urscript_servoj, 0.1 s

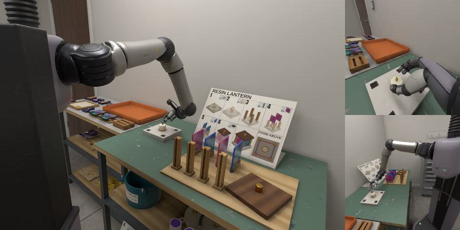R joints 112 40 -23 82 94 -63 -93, 486 -371 95, 22 70 -68, 97 -25 6, 40, tips 13 13 104, 20 66 105, 5 66 105, -9 34 56. Torso joints 828. Base. Camera -490 -349 438, 95 -6 -31, -5 -100 4
servoj([1.9558, 0.7061, -0.3974, 1.4393, 1.6474, -1.0944, -1.6290])
rq_move(129)
set_thumb([0.013, 0.013, 0.104])
set_index([0.020, 0.066, 0.105])
set_middle([0.005, 0.066, 0.105])
set_ring([-0.009, 0.034, 0.056])
set_torso([0.828])
set_base([0.000, 0.000, 0.0000])

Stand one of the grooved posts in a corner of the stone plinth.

servoj([2.1856, 0.6930, -0.6441, 1.6948, 1.6765, -1.0920, -1.7918])
rq_move(147)
set_thumb([0.013, 0.019, 0.104])
set_index([0.020, 0.062, 0.105])
set_middle([0.005, 0.063, 0.105])
set_ring([-0.009, 0.034, 0.054])
set_base([0.000, 0.000, 0.0004])
